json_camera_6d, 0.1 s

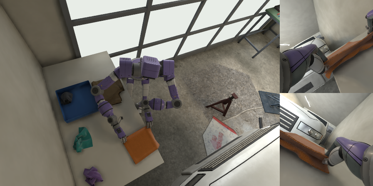R -130 422 1397, 25 83 50, 46 35 -82, 0, tips 14 36 126, 19 49 125, 2 50 127, -13 47 122. L 73 317 1485, -1 91 42, -34 -40 85, 0, tips 13 -43 122, 20 -56 125, 4 -56 125, -13 -51 122. Base. Camera 1469, 15 -46 -87
{"right": {"position": [-0.130, 0.422, 1.397], "rotation": [0.850, -0.436, 0.297, 0.463, 0.347, -0.815], "gripper": 0.000, "thumb": [0.014, 0.036, 0.126], "index": [0.019, 0.049, 0.125], "middle": [0.002, 0.050, 0.127], "ring": [-0.013, 0.047, 0.122]}, "left": {"position": [0.073, 0.317, 1.485], "rotation": [-0.941, 0.132, -0.310, -0.337, -0.397, 0.854], "gripper": 0.000, "thumb": [0.013, -0.043, 0.122], "index": [0.020, -0.056, 0.125], "middle": [0.004, -0.056, 0.125], "ring": [-0.013, -0.051, 0.122]}, "base": [0.000, 0.000, 0.000]}

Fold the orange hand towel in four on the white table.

{"right": {"position": [-0.129, 0.425, 1.396], "rotation": [0.849, -0.436, 0.297, 0.463, 0.347, -0.816], "gripper": 0.000, "thumb": [0.018, 0.064, 0.115], "index": [0.019, 0.036, 0.120], "middle": [0.005, 0.041, 0.122], "ring": [-0.013, 0.048, 0.122]}, "left": {"position": [0.074, 0.319, 1.482], "rotation": [-0.941, 0.132, -0.310, -0.337, -0.397, 0.854], "gripper": 0.000, "thumb": [0.017, -0.058, 0.116], "index": [0.020, -0.044, 0.121], "middle": [0.004, -0.050, 0.122], "ring": [-0.013, -0.051, 0.122]}, "base": [0.000, 0.000, 0.000]}
